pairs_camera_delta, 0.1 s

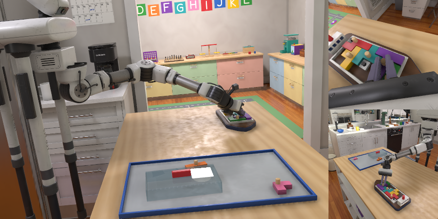R 375 16 1595, 67 37 65, 65 13 -75, 12. Base. Camera 525, -9 -96 -26

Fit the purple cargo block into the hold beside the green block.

position x=+0 y=+2 z=+1 grip=-12 | base forward=+0 left=+0 turn_left=+0.0
